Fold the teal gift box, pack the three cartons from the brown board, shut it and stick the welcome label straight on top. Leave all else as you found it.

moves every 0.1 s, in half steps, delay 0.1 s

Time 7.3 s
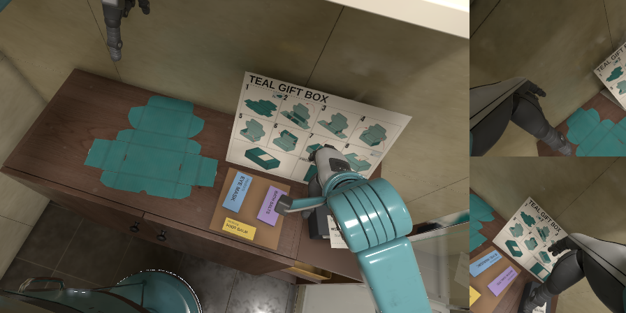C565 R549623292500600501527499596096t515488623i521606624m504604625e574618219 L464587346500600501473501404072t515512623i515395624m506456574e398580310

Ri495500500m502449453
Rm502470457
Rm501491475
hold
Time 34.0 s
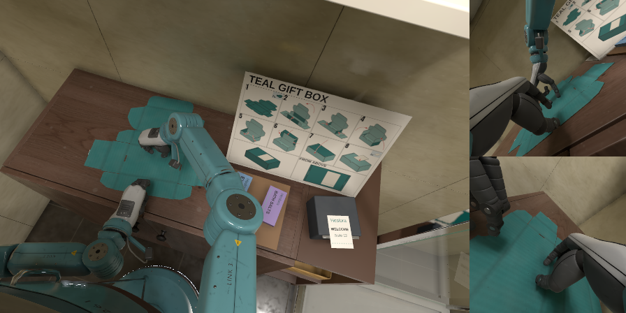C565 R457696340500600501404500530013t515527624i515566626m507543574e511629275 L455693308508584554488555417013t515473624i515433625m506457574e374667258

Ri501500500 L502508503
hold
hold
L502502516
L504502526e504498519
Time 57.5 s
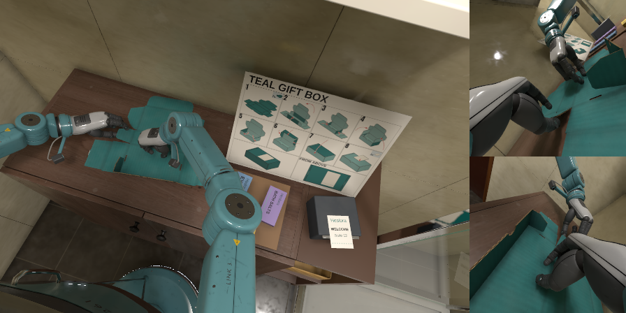C565 R457696340501600500404501529012t515528624i515566625m507543574e511629275 L429692356549584523423554466013t515473625i515434626m506457574e346639288

L526476498
L530482498
Ri498511502 L536490499
L539498496
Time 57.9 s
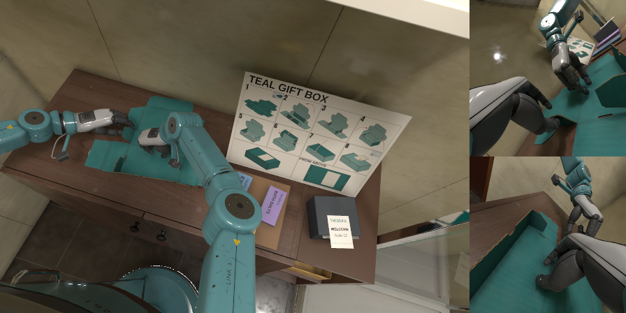C565 R457696340501600500404501529013t515527624i515566625m507543574e511629275 L434688355549584523423554466013t515474625i515434626m506457574e346636290

L539508496
L538516497t501498499
L533526498
L526532498
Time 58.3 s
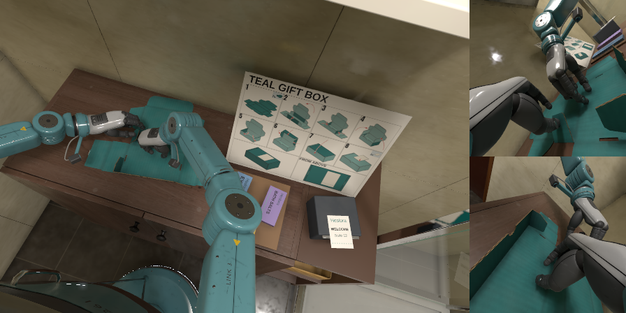C565 R457696340501600500404501529013t515527624i515566625m507543574e511629275 L442689354549584523423554466013t515473625i515434626m506457574e350637293

L517528500
L507516500
Lt500501501
Lt500502501
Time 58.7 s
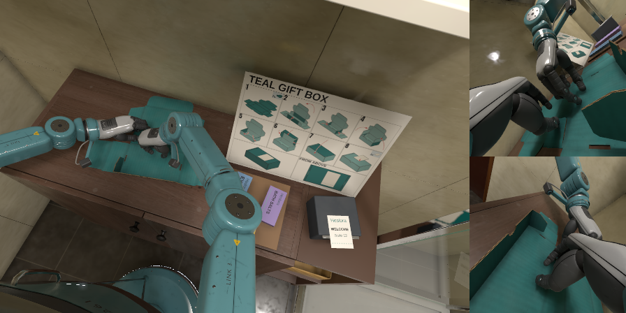C565 R457696340501600500404501529013t515527624i515566626m507543574e511629275 L446693354549584523423554466010t515470623i515434626m506457574e354641292

Ri499512502 Lt500503501
Lt500504501
Lt500505501
hold
L500506503t500505501
Ri499512501 Lt500506502
hold
Lt500507501
L495500504t500507501
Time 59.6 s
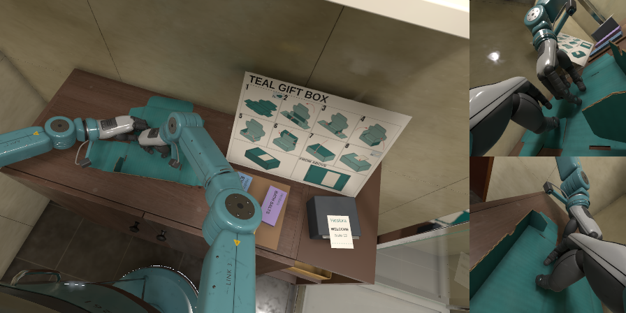C565 R457696340501600500404501529013t515527624i515567625m507543574e511629275 L446693354550584523423555466010t515471624i515434626m506457574e354640292

L488486504
L476476505t500506501
Rt501501500i499511502 L467474506t500499500
L464480509t500497499
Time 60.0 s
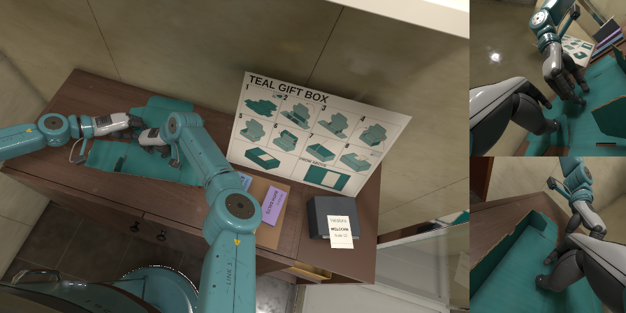C565 R457696340501600500404501529013t515527624i515567625m507543574e511629275 L443689354549584523423554466017t515477625i515434626m506457574e351638293

L463484510t500496499
L459486508
L456482507
Ri498511502 L465482506t500499500
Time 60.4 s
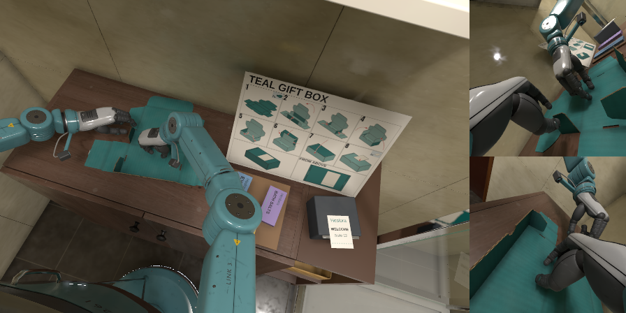C565 R457696340501600500404501529013t515528624i515566625m507543574e511629275 L434685355549584523423554466013t515474624i515434626m506457574e345634291

L482492506
hold
hold
hold
L473510493499502498500
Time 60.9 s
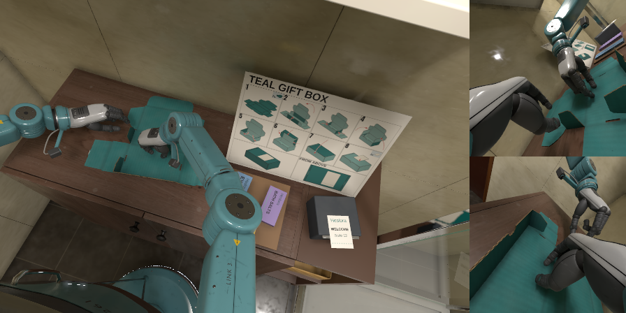C565 R457696340501600500404501529012t515528624i515566626m507543574e511629275 L431683356549584523423554466013t515473624i515434626m506457574e342632290

L445518483499506498500
L422524475500510500500
L413526472500512500500
Ri499512501 L418526473498512501500
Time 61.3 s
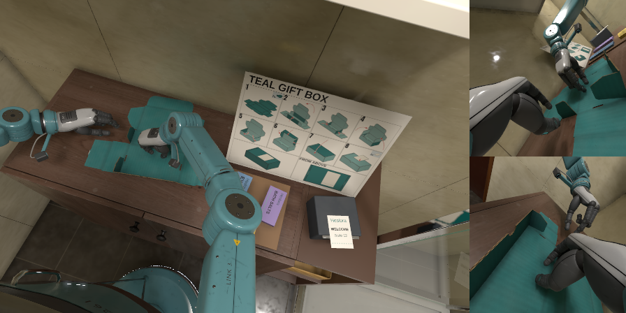C565 R457696340501600500404501529012t515528624i515566626m507543574e511629275 L421686352551584521422555469013t515473624i515434626m506457574e338633285

L435526478498510501500
L462534485500506500500
L485538493500504500500
L499526498
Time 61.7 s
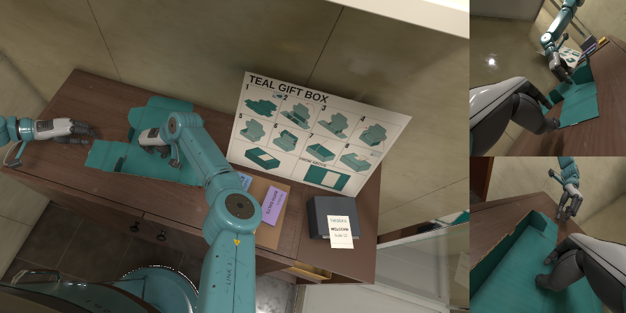C565 R457696340501600500404501529013t516528624i515567625m507543574e511629275 L407692347552584517420555474013t515473624i515434626m506457574e333634279

Rt499499500
hold
hold
L510502500t500501500
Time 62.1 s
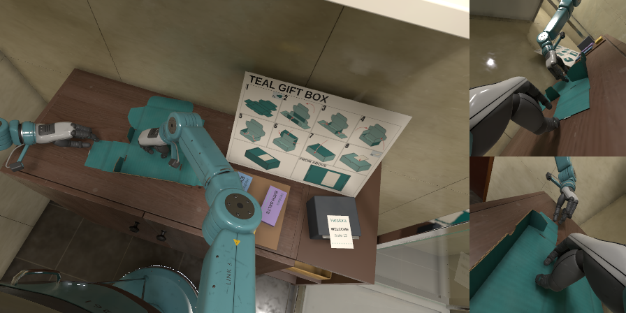C565 R457696340501600500404501529013t515527624i515567625m507543574e511629275 L407694346552584517420554475012t515472624i515434626m506457574e334635279

L519502499
Ri498511502 L516502501
Lt500501500
hold
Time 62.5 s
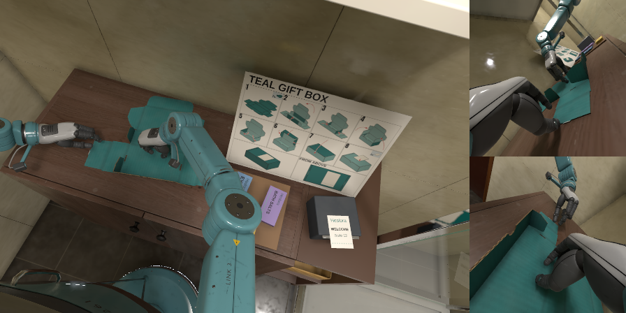C565 R457696340501600500404501529013t515527624i515566625m507543574e511629275 L409694346551584517420554475014t515474624i515434626m506457574e335635279

Lt501499500
L503500500
Ri499511502 L504494502t501498500
L504486502
L506480501t502496500
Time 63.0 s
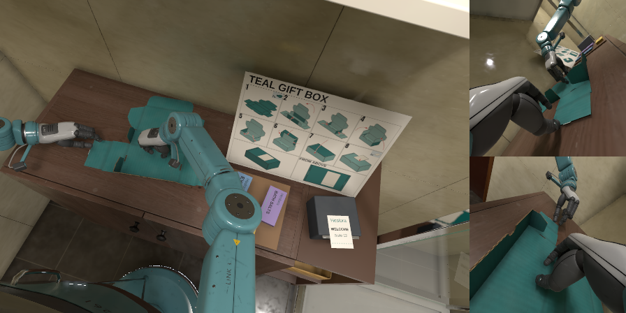C565 R457696340501600500404501529013t515527624i515566625m507543574e511629275 L409693346551584517420554475015t514476625i515434626m506457574e334635279

L510476500
L516474501t503495500
L522474499t503494499
L526478498t503493499
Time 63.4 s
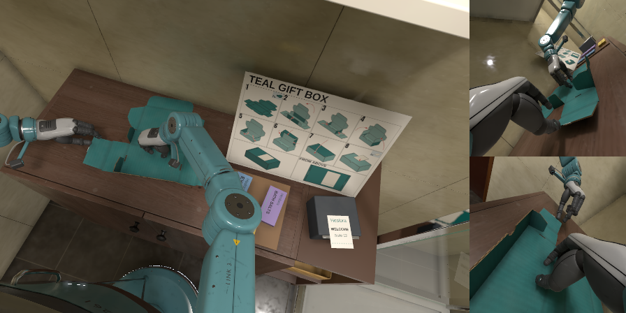C565 R457696340501600500404501529013t515527624i515566625m507543574e511629275 L411688345551584517420554475016t514476625i515434626m506457574e332632280

Ri499511503 L529482499t504492498
L524486500
Ri499512502 L507480503t503494499
L487470507
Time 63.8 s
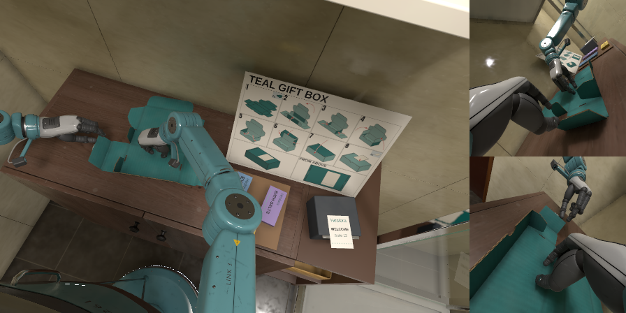C565 R457696340501600500404501529013t515527624i515565627m507543574e511629275 L416683345551584517420554475009t516470624i515434626m506457574e332629281

L485478506t501499500
Lt500501500
Lt499504501
Ri498512501 Lt498504501
R501520494t500499500i498513501 L500500503
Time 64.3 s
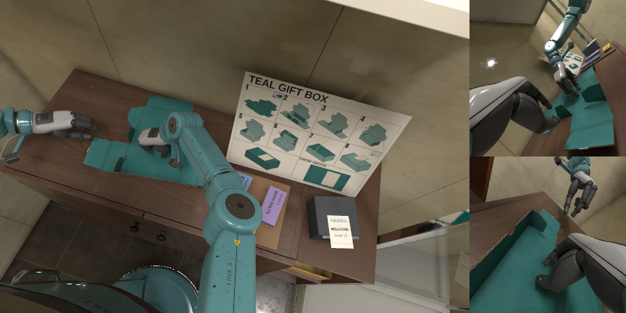C565 R457696340501600500404501529013t515527624i515566626m507543574e511629275 L414679345552584517420554475009t517470624i515434626m506457574e330627281

R501494494t501493500i499520500 L506482501
R502460496t500490500i499525499 L514466499501502504500
R502426496i500513498 L528470497503508515500
R506418491500500500500i501496499e547460503 L541484492508514524500
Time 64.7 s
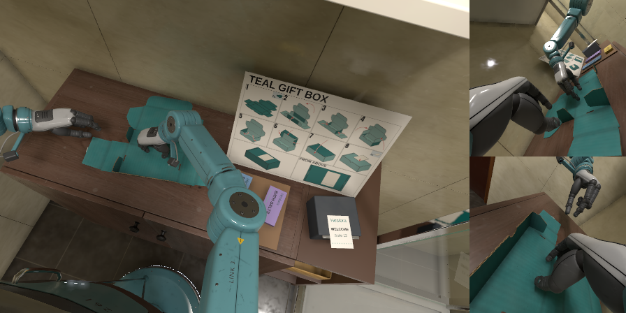C565 R457693340502600499404503529027t515522624i514584626m507543574e514627276 L415676345551585516419553476012t515472625i515434626m506457574e329624282

R516442481505506511500i501490500 L550496491511518529500
R523468471511514522500i501491500 L552500490509518530500e530478545
R531486461514518527500 L555502487509516530500
R533492454516518528500i500498500 L555502487511516532500
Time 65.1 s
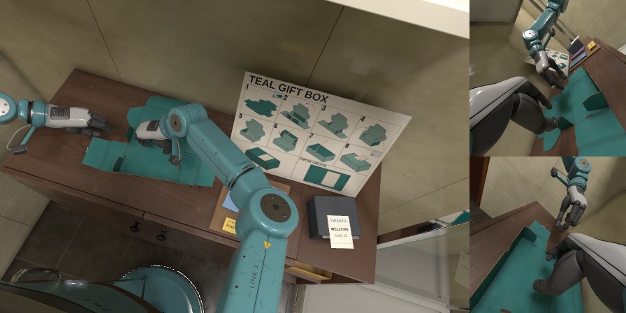C565 R460680336495600503406494534029t515517624i515579625m507543574e529624273 L424674344535592517408537489012t515472625i515434626m506457574e334618290

R534496451517518530500 L555502490511516532500
R536498451517518530500 L553504491509516530500
R536500451517518530500 L549508489511516529500
R534500451517518530500 L545512490511516529500
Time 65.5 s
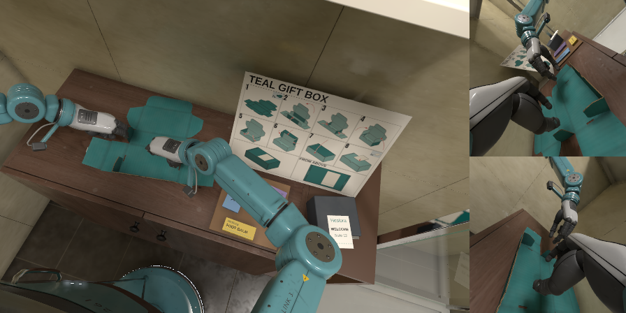C565 R467678326476595518415470544029t515517624i515577625m507543574e547631256 L435675341516597521401515503012t515472625i515434626m506457574e344614301

R532500449517518530500 L539524492506512523500
R532500452517518530500 L531540495505508514500
R527506458517518530500 L516558495503504508500
R521512468514516527500 L506566498
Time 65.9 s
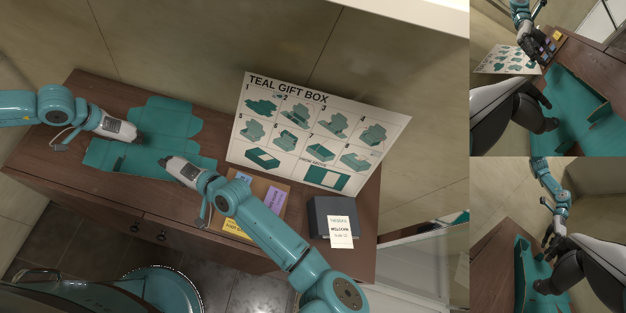C565 R473677316459585534431447549029t515517624i515577625m507543574e558636237 L443680340502597526401498512012t515472625i515434626m506457574e355615307

R516530478511512519500 L500564500e515524497
R511548485505508511500 L500556500
R504560492 L500546500
R497564502 L499542498
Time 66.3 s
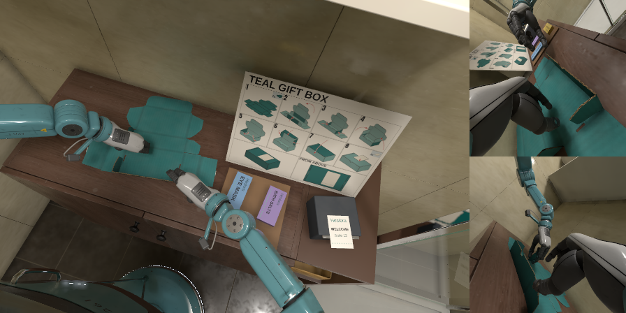C565 R477682311451575544445434551029t515517624i515577625m507543574e553649220 L444693340501596526401497513012t515472625i515434626m506457574e359620307

R496546505 L498526501
R498522504
R500506503 L494520502t500501500i500496500
hold
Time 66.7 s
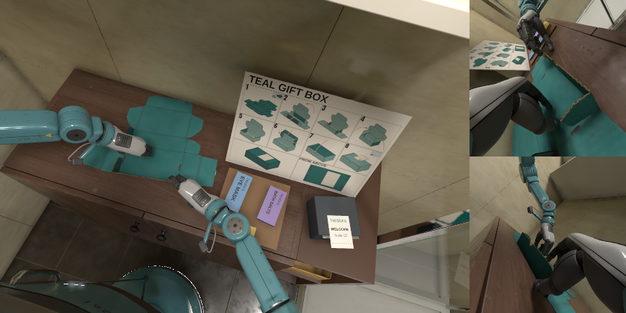C565 R477691311451575545445433551029t515517624i515577625m507543574e544656217 L445696340502596527401499513010t515472625i515437625m506457574e360622306

Li499495501
Li499495501
hold
R502502506 Li499494501
Lt500502500i499494502
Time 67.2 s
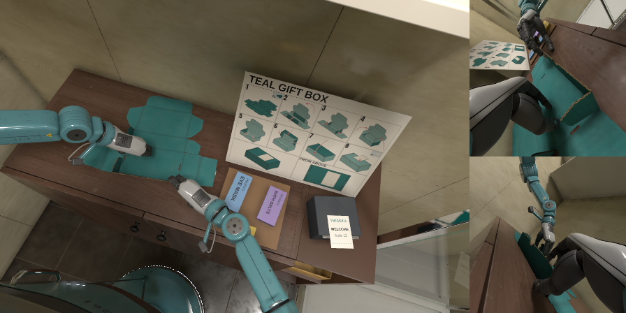C565 R476691311451575545445434551029t515517624i515577625m507543574e545656217 L445697340502596527401498513011t515472624i515436624m506457574e360622306

Li499493502
hold
Li499492502
R501498509500496500500 Li499491502
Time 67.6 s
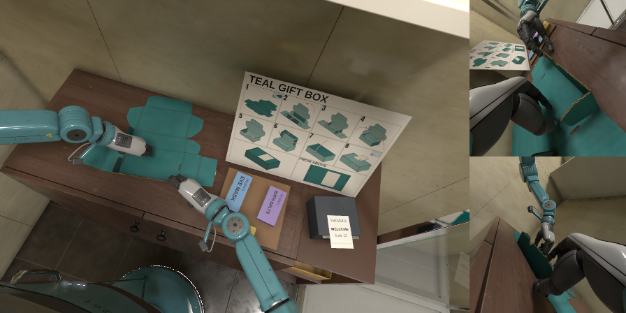C565 R477692312451575545445434551029t515517624i515577625m507543574e544656217 L445697340502596527401498513011t515473624i515436624m506457574e360622306

R510490527500486500500e500494534
R516484545503476500500e497492557 Li499490502
R514488547501474502500 L496520501t501501501
R508496541500474500500
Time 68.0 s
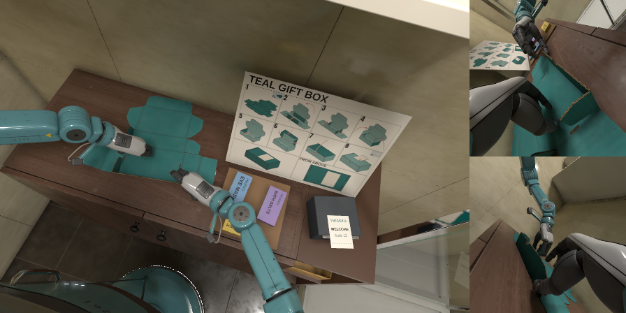C565 R478690316447574540440433545029t515517624i515577625m507543574e544656224 L444697340502596527401499513012t515473624i515436625m506457574e359623306

R498498538500476500500 Li499489503
R490500537500476500500
R482500533499476498500
R476498528499476498500 Li499488502
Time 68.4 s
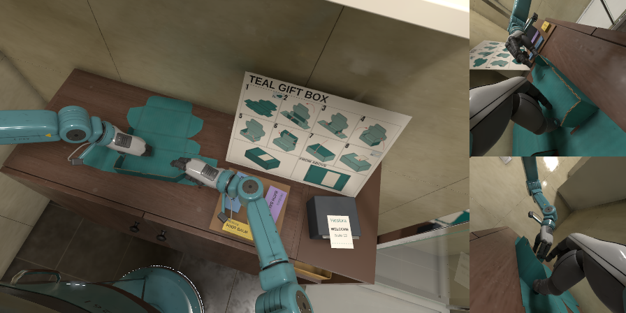C565 R477689325439574529433433531029t515517624i515577625m507543574e537653241 L444696340502596527401499513012t515474625i515436626m506457574e359622306

R471498521500478500500 Li499487502
R466498515500478500500 Lt500499500
R465498506499476498500 Li499486501
R463496497499476498500
